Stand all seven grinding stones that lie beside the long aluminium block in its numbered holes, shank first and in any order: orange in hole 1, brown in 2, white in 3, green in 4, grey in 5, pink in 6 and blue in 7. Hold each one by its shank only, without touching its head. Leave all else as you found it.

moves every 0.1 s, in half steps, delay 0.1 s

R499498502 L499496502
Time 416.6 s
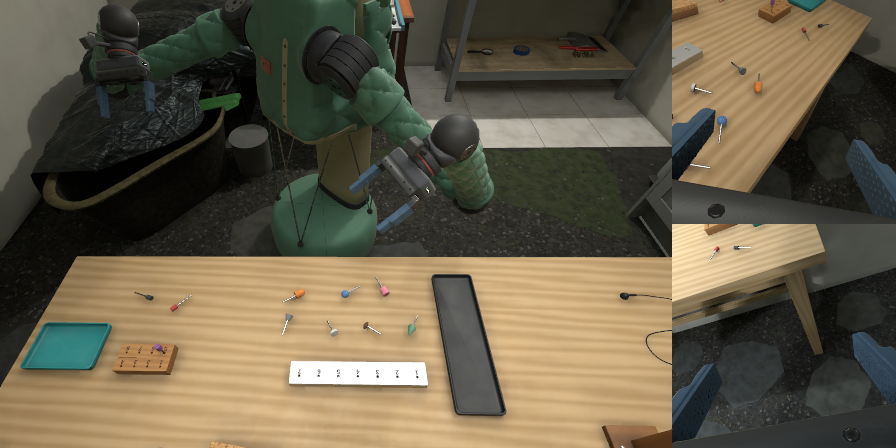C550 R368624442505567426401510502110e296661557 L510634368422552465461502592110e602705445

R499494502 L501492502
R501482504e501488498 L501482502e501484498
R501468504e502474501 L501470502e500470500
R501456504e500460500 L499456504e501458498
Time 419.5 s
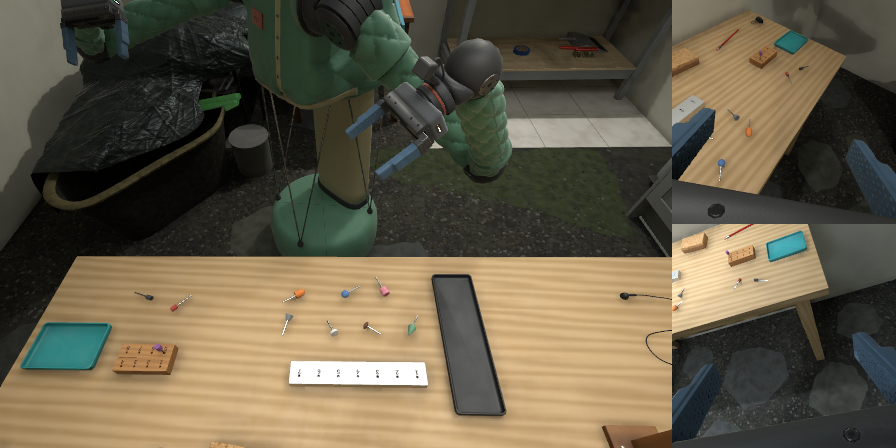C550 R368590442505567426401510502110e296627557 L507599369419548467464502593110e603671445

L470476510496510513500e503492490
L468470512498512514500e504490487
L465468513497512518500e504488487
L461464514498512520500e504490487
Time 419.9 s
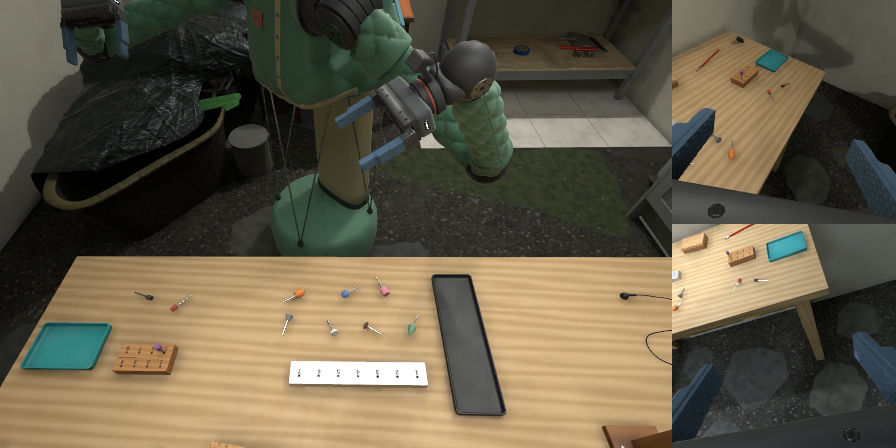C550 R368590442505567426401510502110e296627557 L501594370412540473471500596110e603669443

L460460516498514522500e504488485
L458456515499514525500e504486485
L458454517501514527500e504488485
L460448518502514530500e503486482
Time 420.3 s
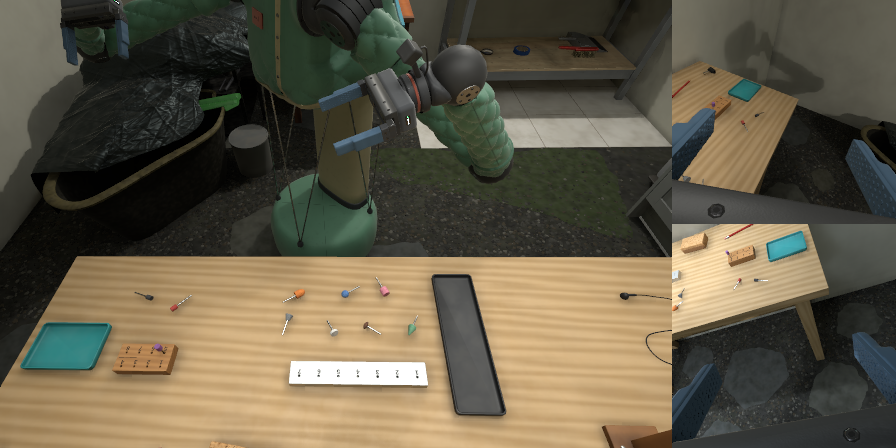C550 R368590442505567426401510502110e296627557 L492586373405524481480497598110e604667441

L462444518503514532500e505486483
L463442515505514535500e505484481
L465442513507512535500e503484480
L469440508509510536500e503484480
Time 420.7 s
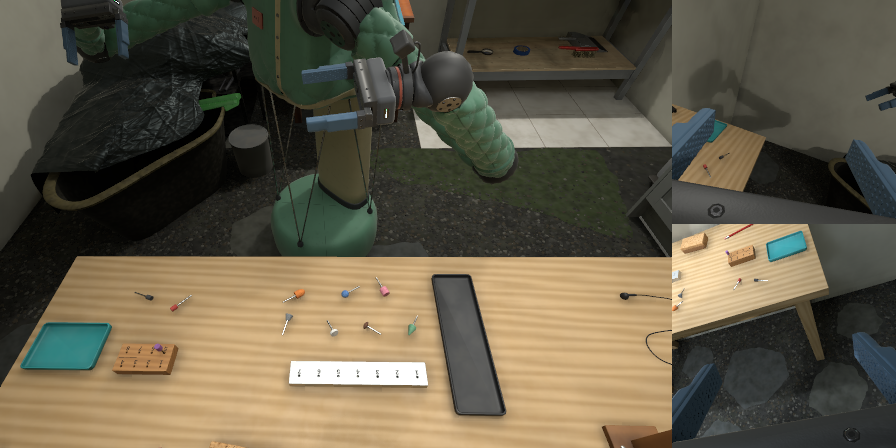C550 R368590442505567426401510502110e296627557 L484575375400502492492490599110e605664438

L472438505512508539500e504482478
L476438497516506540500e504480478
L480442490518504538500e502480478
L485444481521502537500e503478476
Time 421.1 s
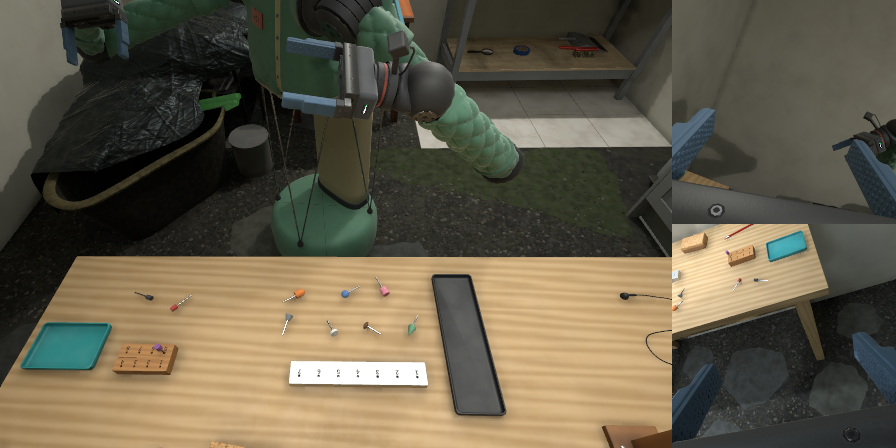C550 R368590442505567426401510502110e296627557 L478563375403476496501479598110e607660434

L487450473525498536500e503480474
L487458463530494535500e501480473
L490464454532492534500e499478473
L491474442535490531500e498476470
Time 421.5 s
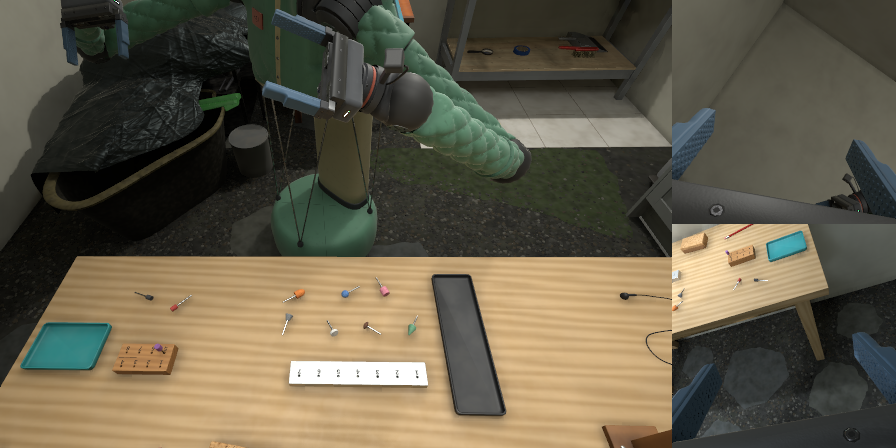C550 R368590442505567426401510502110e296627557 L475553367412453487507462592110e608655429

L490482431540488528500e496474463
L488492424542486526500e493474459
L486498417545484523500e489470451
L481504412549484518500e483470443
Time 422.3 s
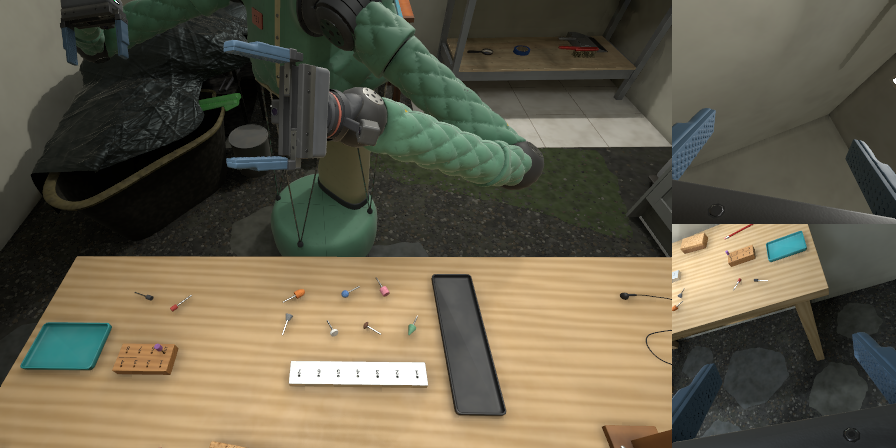C550 R368590442505567426401510502110e296627557 L467555333433456440507415553110e604644412

L461538447546492486500e475454439
L460548456547494480500e475450441
L461554468546496476500e478446444
L460560480546498469500e478438444
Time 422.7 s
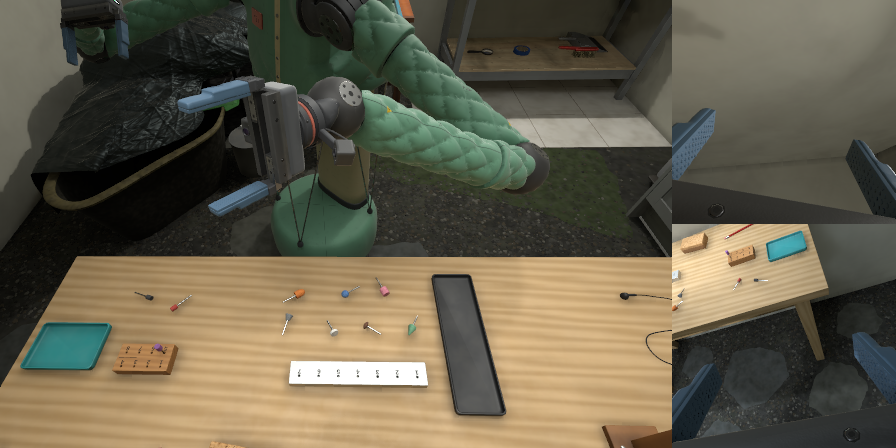C550 R368590442505567426401510502110e296627557 L459565322434487426496402521110e599635400

L462566494545500465500e479438448
L464568509544504460500e481424449
L467568522542506456500e483412450
L472562532534508451500e484400452
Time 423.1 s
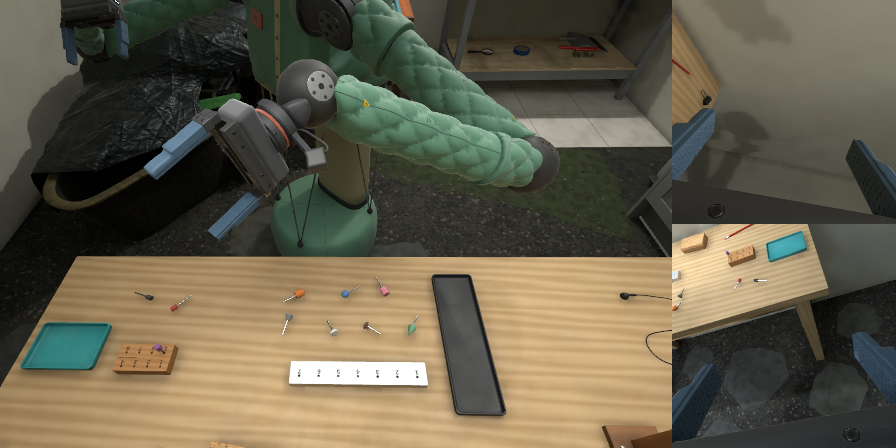C550 R368590442505567426401510502110e296627557 L451580321435528429470405490110e595624390

L480550534526506453500e489394459
L491542533518504457500e491394466
L503534528513502462500e496394476
L512532522510500463500e500392484
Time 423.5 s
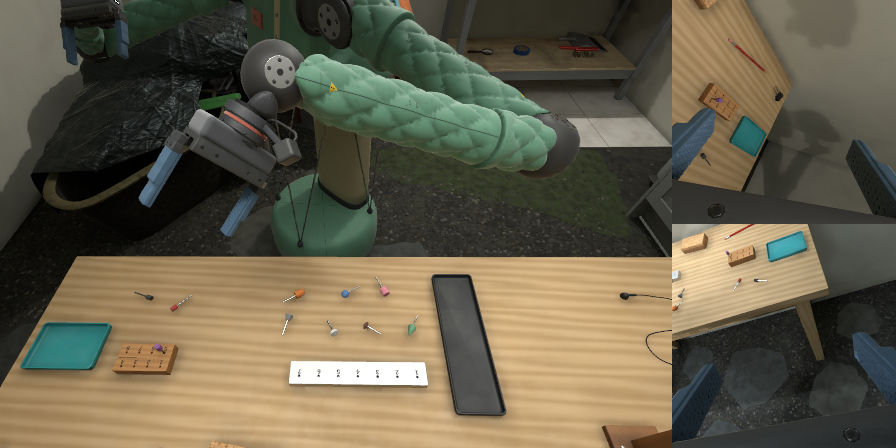C550 R368590442505567426401510502110e296627557 L447591327447559439441422477110e592606382

L522524517510498465500e499388489
L530524512507496467500e505392495
L539520511507496469500e508392502
L547518509507494469500
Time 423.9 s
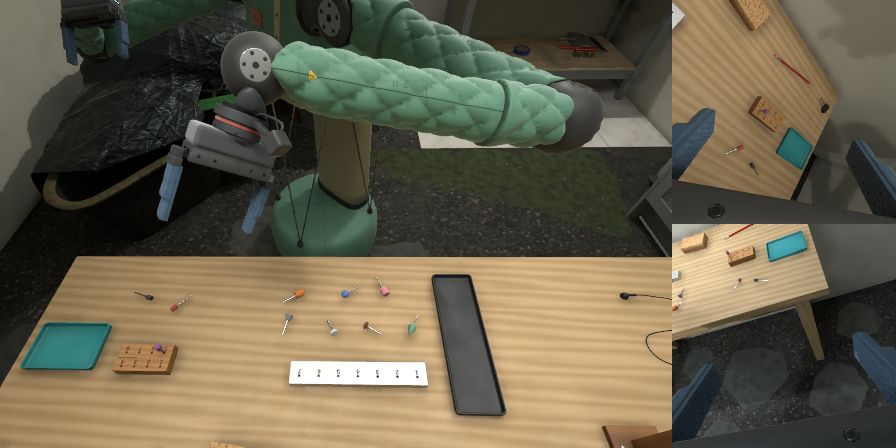C550 R368589442505567426401510502110e296627557 L452597329465573442425441471110e592589379

L556514507506492471500e512392516
L564510508504490470500e513398520
L566508508506490472500e511410522
L569504507505490474500e507426521
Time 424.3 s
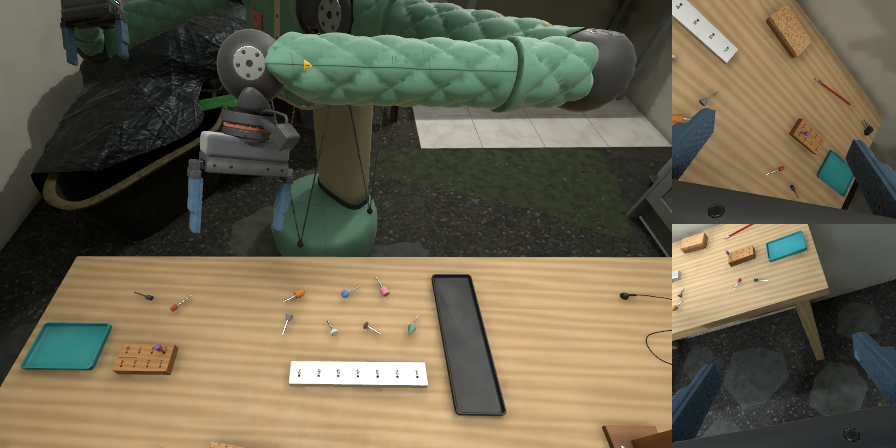C550 R368590442505567426401510502110e296627557 L463601330485581444416459464110e595570382

L569504507505488474500
L567502506505488476500
L564500508506488479500
L564496508505488481500
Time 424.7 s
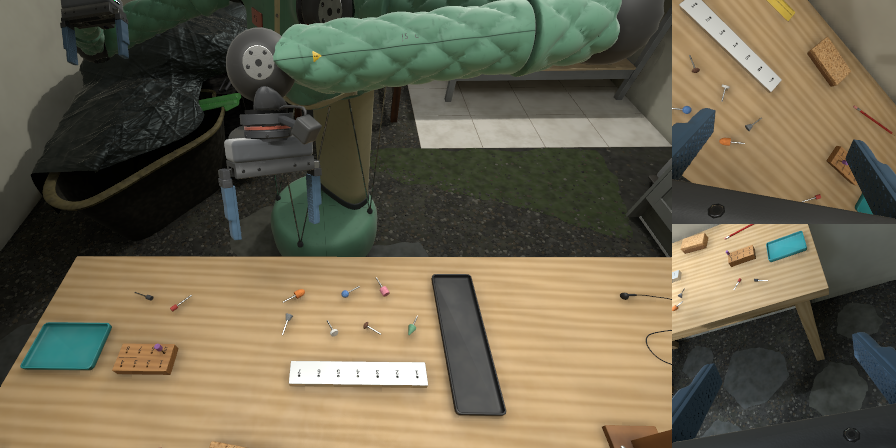C550 R368590442505567426401510502110e296627557 L476602331504584447414476456110e597554388

L562494509505490483500e504470516
L560492508505490483500e504478514
L556492509504490485500e503482511
L550492508504490487500e500484508
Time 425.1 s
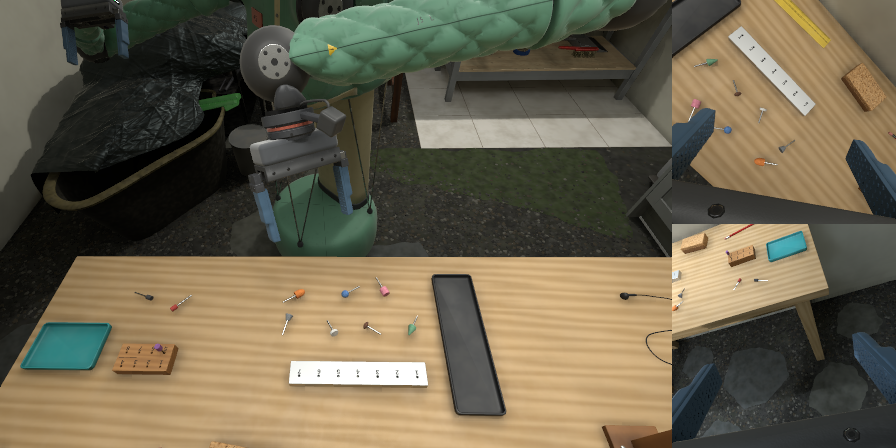C550 R368590442505567426401510502110e296627557 L489601332518585451415488448110e600545394

L545492509503490488500e500484508
L539494509503492490500e500488506
L535492508502494492500e497494503
L529492506502494492500
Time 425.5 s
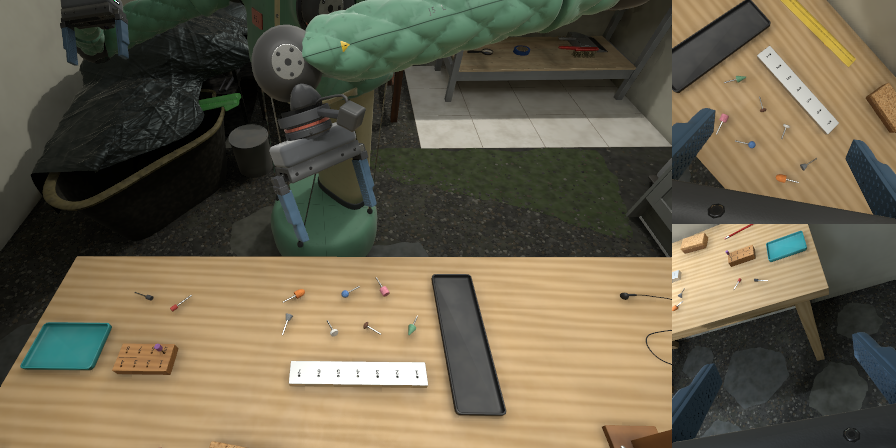C550 R368590442505567426401510502110e296627557 L498601333528585454418496443110e602539399

L523494506502494494500
L519496507501496496500
L513494506501498498500
hold
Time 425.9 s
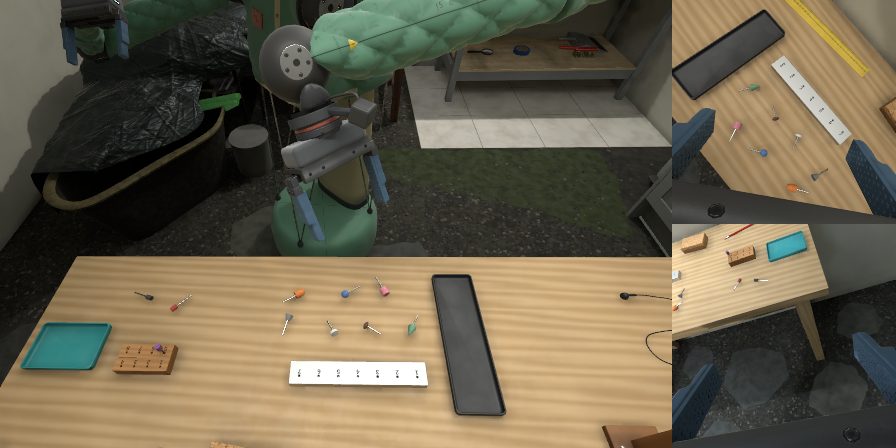C550 R368590442505567426401510502110e296627557 L503600334532584456420499440110e603536401

hold
hold
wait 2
L501496504
L500494506
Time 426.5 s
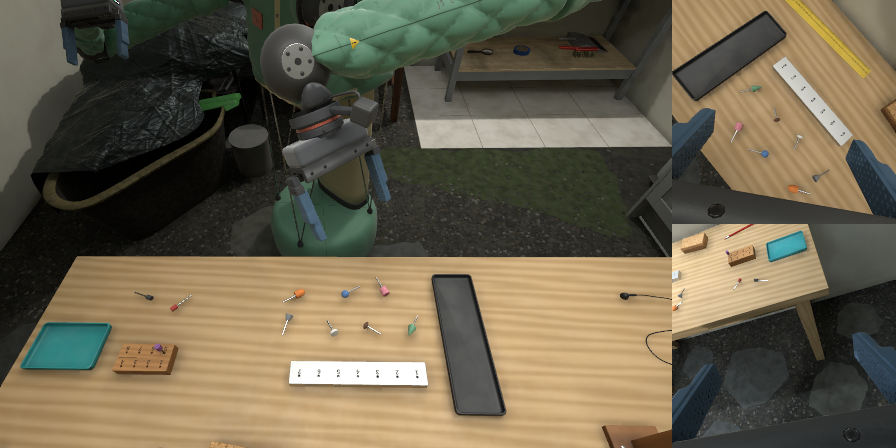C550 R368590442505567426401510502110e296627557 L503600334532584456420500440110e603536402

L500492506
L501494504
hold
hold
L493510504498494506460
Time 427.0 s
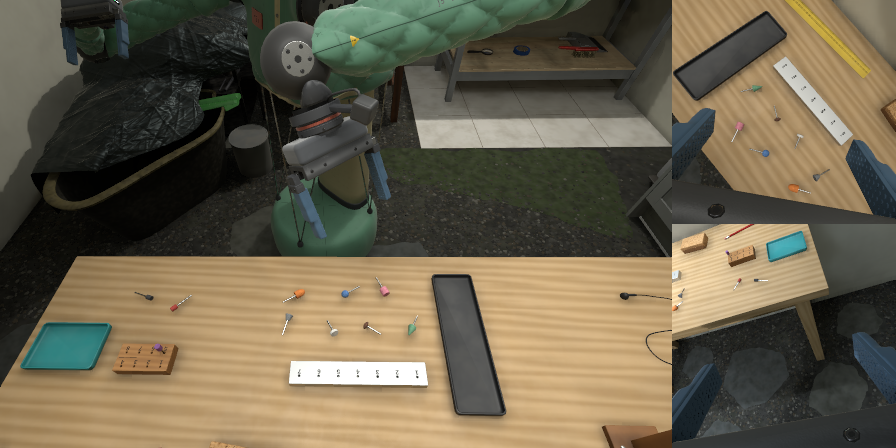C550 R368590442505567426401510502110e296627557 L503600334532584456420500440110e603535402

L484524506498486514460
L474544505496474530460
L465558505494462542500
L460568508497456549460
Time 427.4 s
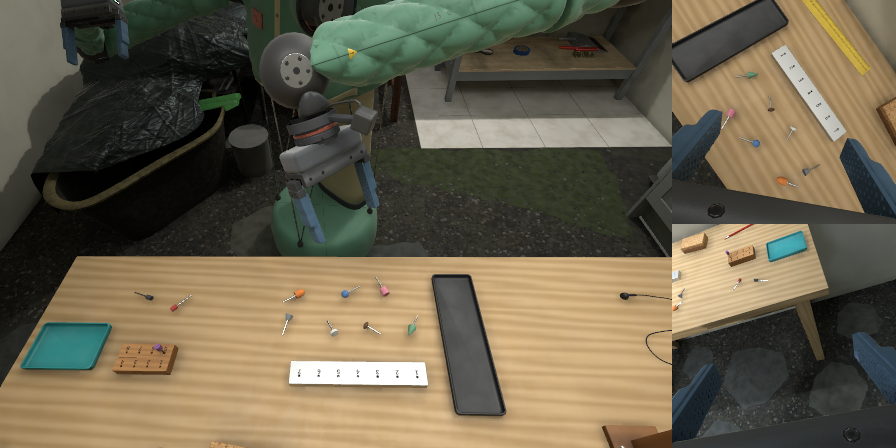C550 R368590442505567426401510502110e296627557 L500605334527587458427490432089e603540400

L456572508501454550460
L452576509503454549474
L450582509505452547500
L450582507508452544500
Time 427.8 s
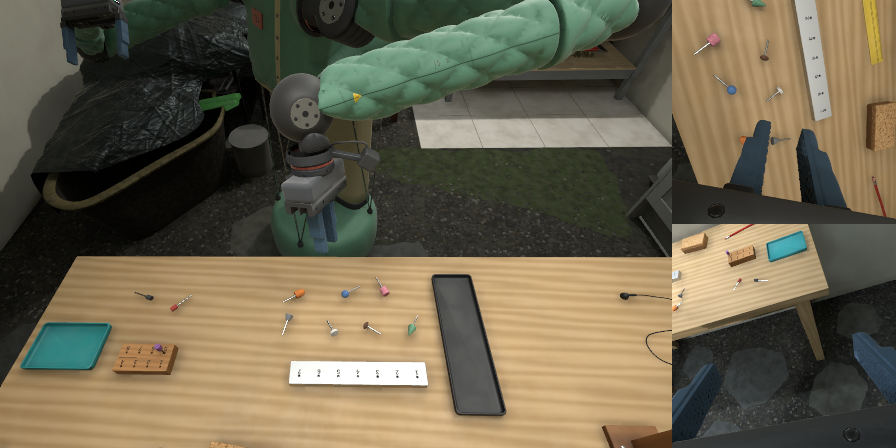C550 R368590442505567426401510502110e296627557 L491621335509593464461470413024e604550396

L452580507511454543500
L452580509513454543500
L456578508515452542500
L458578509519450543500
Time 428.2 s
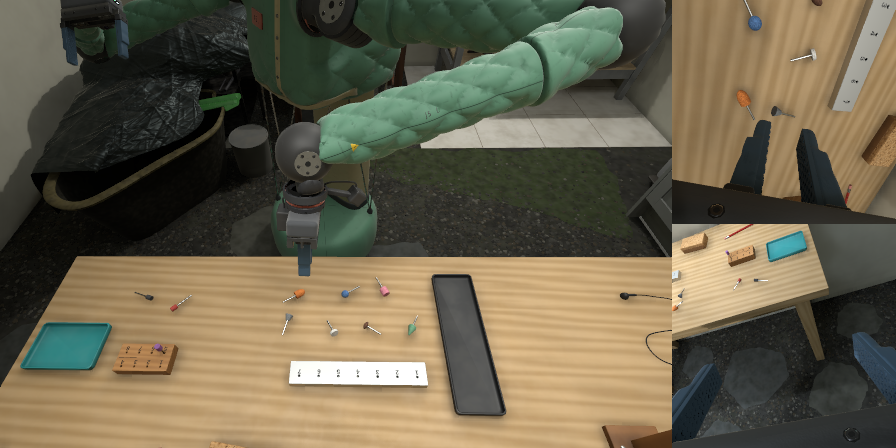C550 R368590442505567426401510502110e296627557 L480639336490595470503471404024e603559392

L461574506522452541500
L467566505521458535500
L476556506519466528500
L486540504514478518500
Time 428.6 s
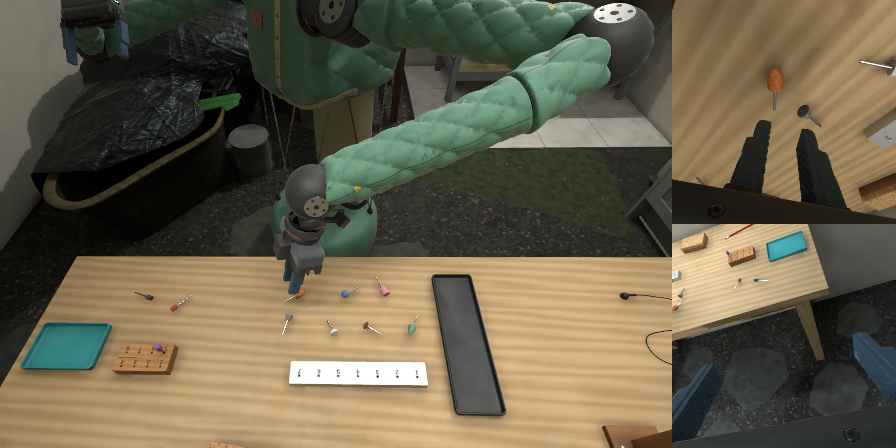C550 R368590442505567426401510502110e296627557 L472655337472594478541491409024e601565389

L493524504506490510500
L497510503501496502500
hold
hold
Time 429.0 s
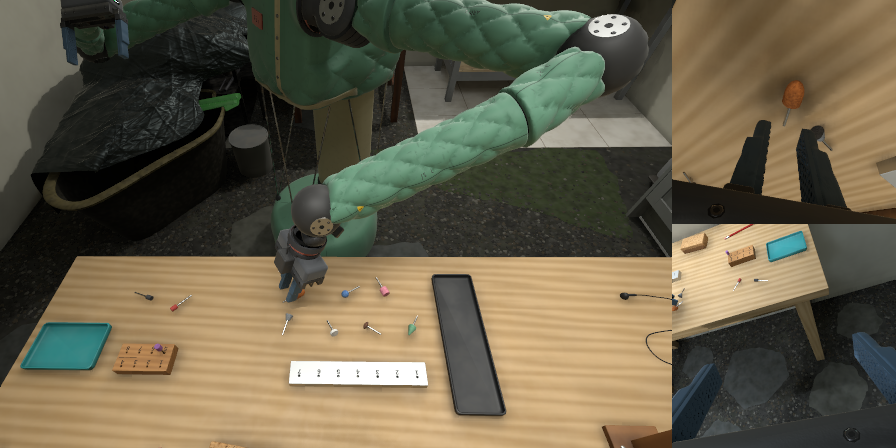C550 R368590442505567426401510502110e296627557 L470662337467592481551500414024e600568388

L499506502
L499514502
L501520502
L502518501
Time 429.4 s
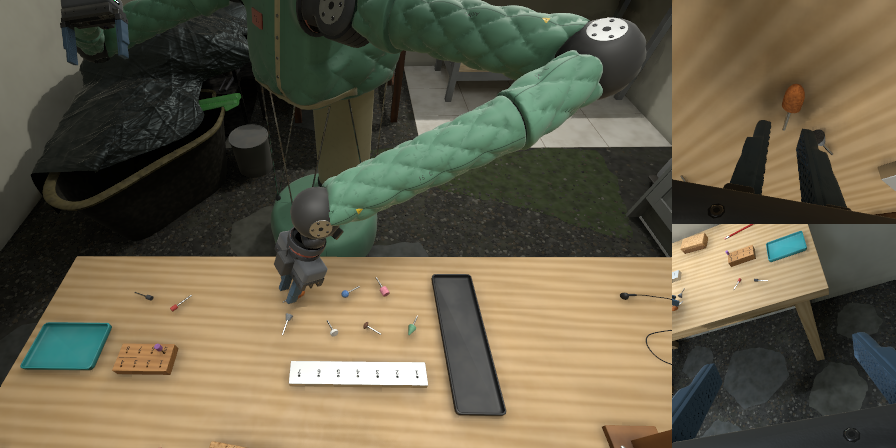C550 R368590442505567426401510502110e296627557 L470664337467592481551500414024e600569387

L501512502
L501504502498500501500
L501500502
hold
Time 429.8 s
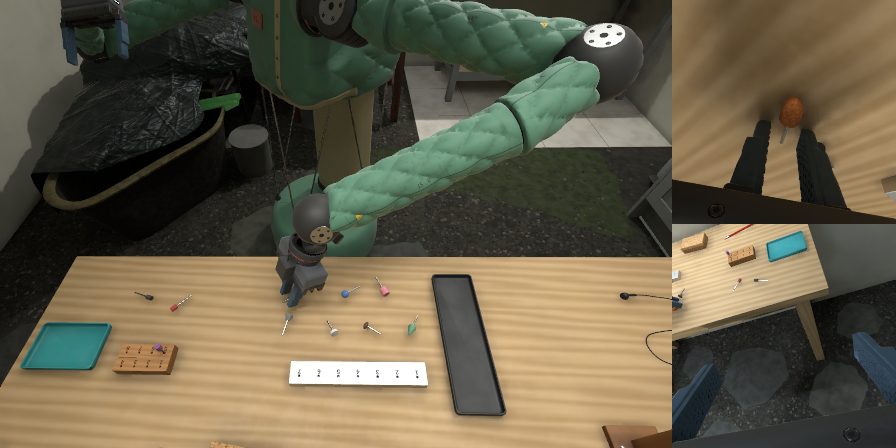C550 R368590442505567426401510502110e296627557 L470667337466592480551500414024e600570387

hold
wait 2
L499496502500500500477
hold
hold
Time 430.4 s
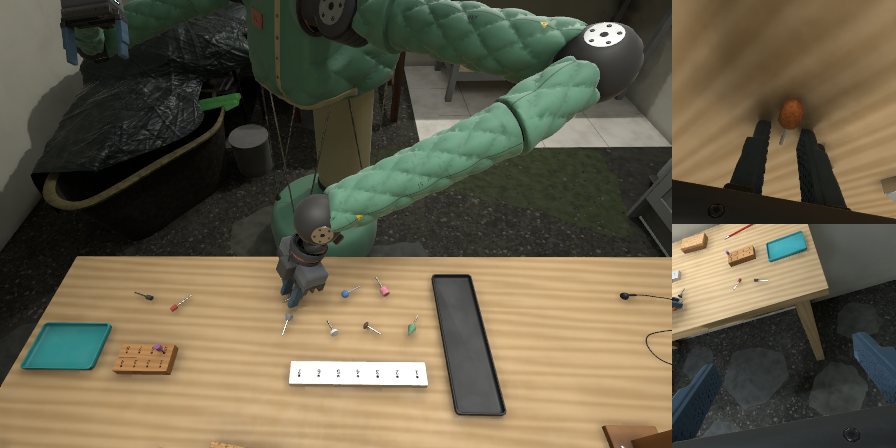C550 R368590442505567426401510502110e296627557 L470667337466592480551500414015e600570387

hold
hold
hold
L501480502
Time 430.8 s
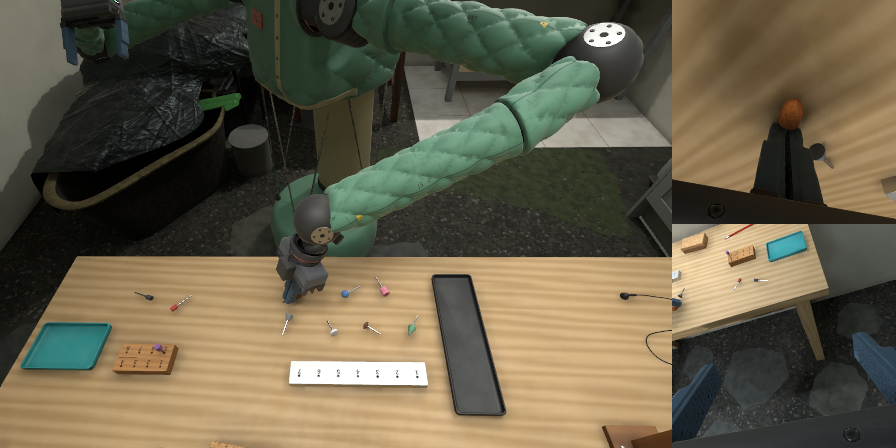C550 R368590442505567426401510502110e296627557 L470667337466592480551500414002e600570387

L504466501497502497500
L519456491484516491500
L535460481469532483500
L545466473459542476500
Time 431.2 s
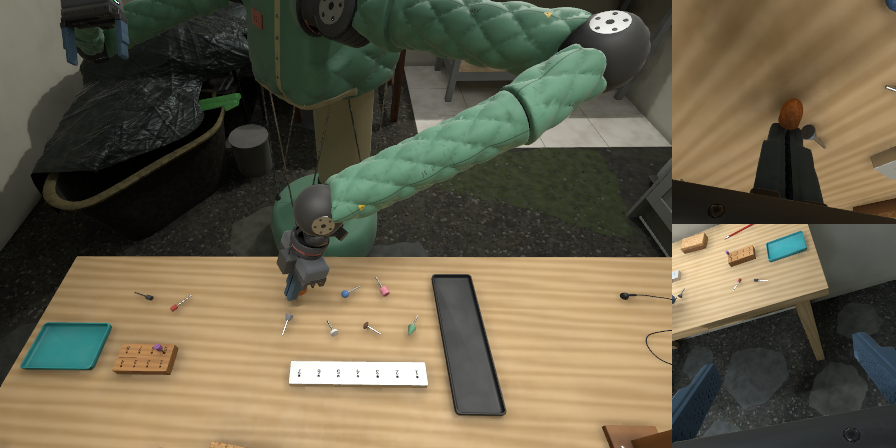C550 R368590442505567426401510502110e296627557 L473661335468592475544491411002e601566388

L550476470456546471500
L556480464455546469500
L560484463458544465500
L563486461459542462500e506468514
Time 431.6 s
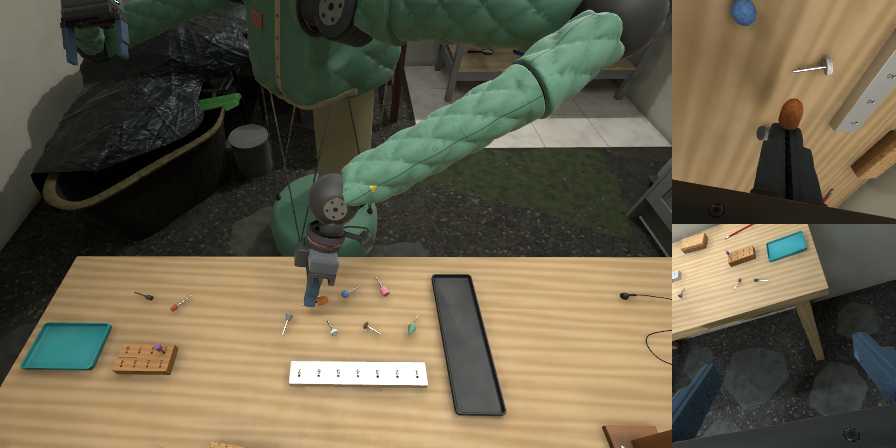C550 R368590442505567426401510502110e296627557 L483657328476587456508457410002e603556393

L566484458461540460500e504470514
L566486456464538459500
L568488457464536457500
L568490457465536453500
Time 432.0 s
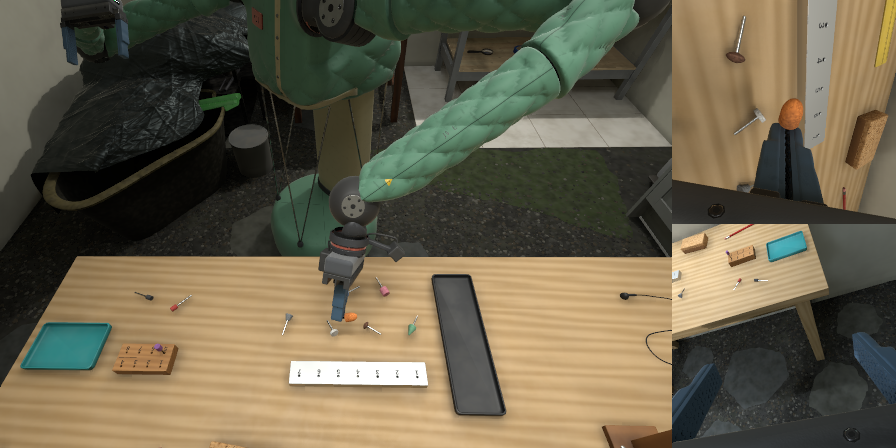C550 R368590442505567426401510502110e296627557 L497655319485578440467439428002e604547397

L570492457466534449500
L570494457469532448500
L566496458469530446500
L563496460471528442500
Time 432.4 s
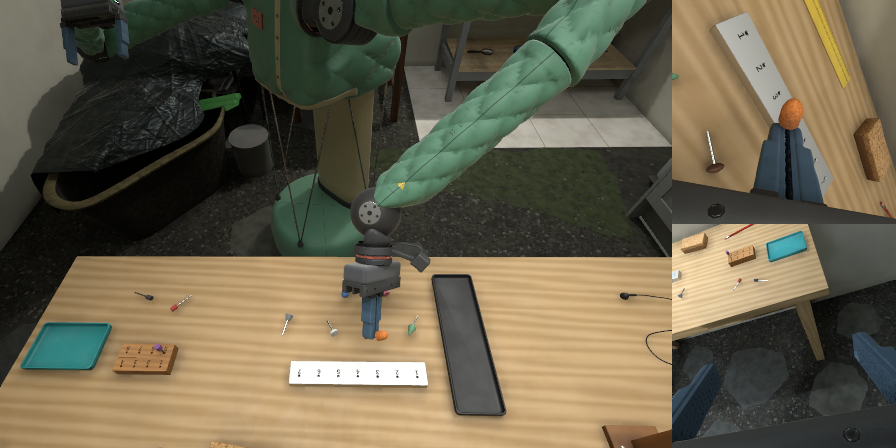C550 R368590442505567426401510502110e296627557 L512654309495566425430444455002e602540399

L560500463473526441500
L557504466474524439500
L552506469475522439500
L542512474480516445500
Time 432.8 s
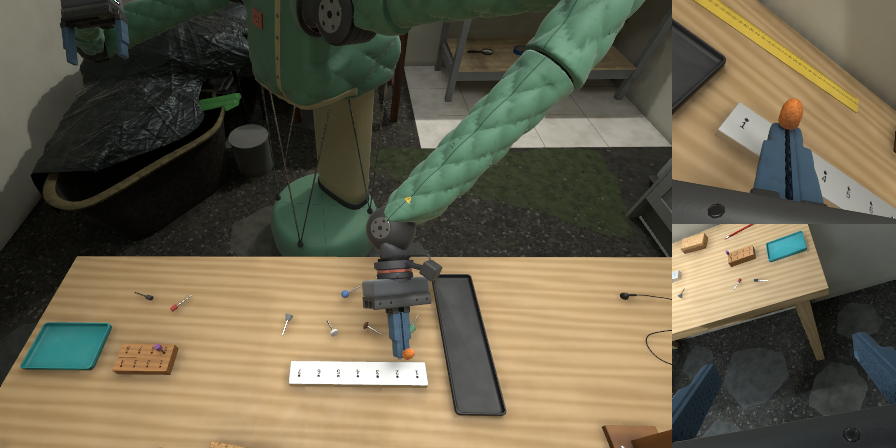C550 R368590442505567426401510502110e296627557 L524655301505551414406475479002e598537396

L535518479484512454500
L520520489491506475500
L509518498496502491500
L501512502499500498500
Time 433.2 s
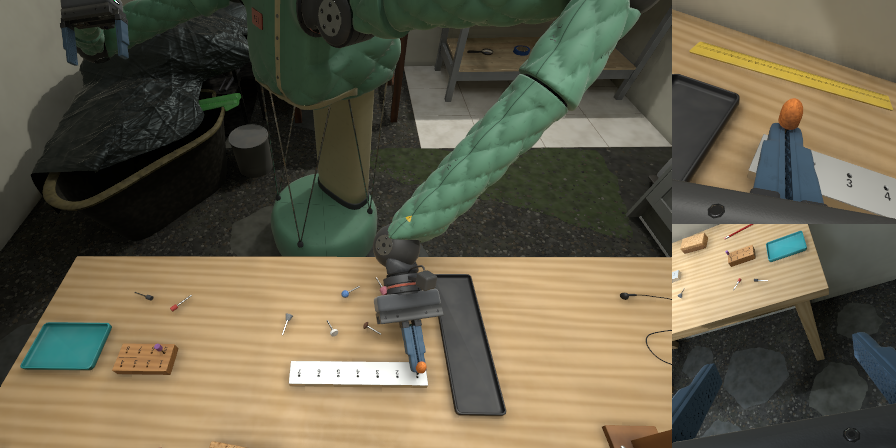C550 R368590442505567426401510502110e296627557 L530660297511540409401500488002e595542390

L501504504
L499500502
hold
hold
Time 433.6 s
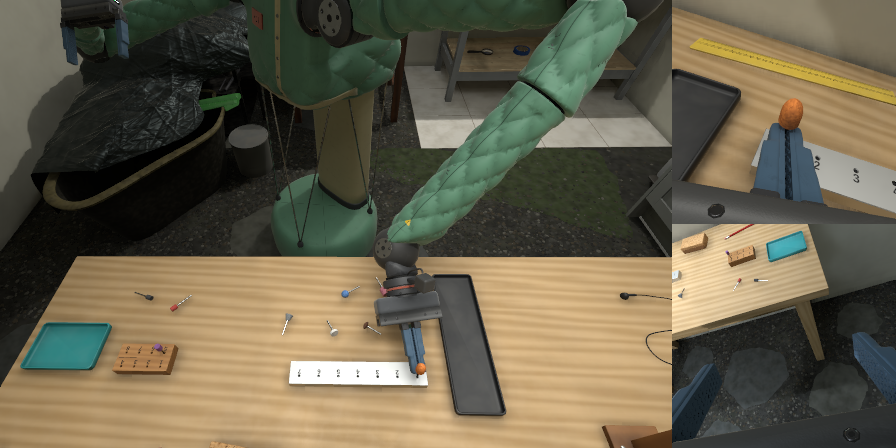C550 R368590442505567426401510502110e296627557 L530661297511540409401500488002e595543390

hold
L501498502
hold
L501500502
hold
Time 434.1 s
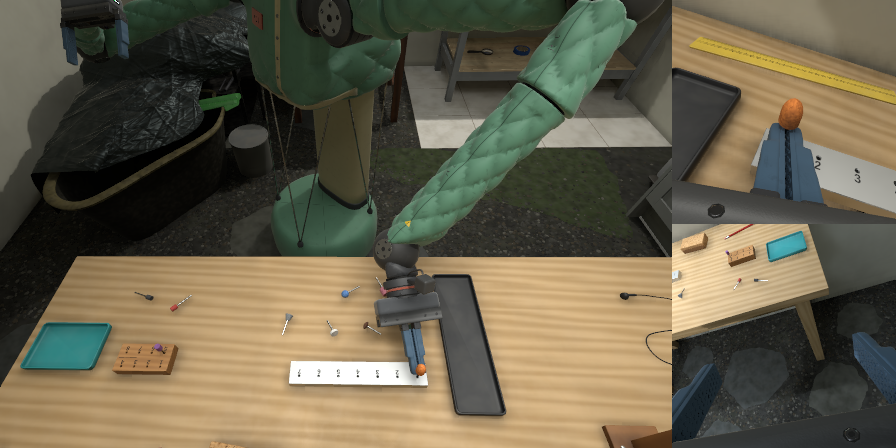C550 R368590442505567426401510502110e296627557 L530662297511540409401500488002e595543390

L499500504
L499500504
L501500502
L501500502
